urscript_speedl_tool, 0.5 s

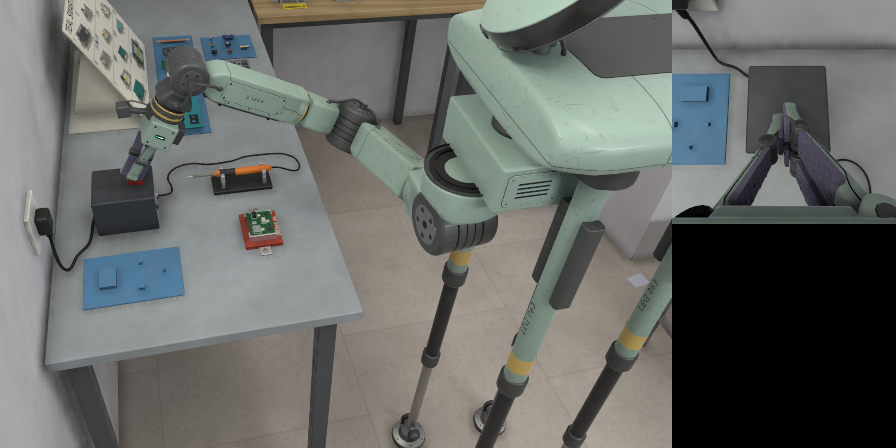R -352 804 1010, -49 86 -12, -24 -1 97, 0. Base. Camera 921, 4 67 74, 100 -6 0

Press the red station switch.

speedl(in_tool([0.011, 0.000, -0.172, 0.00, 0.00, 0.00]), a=5)
rq_move(146)
set_base([0.000, 0.000, 0.000])
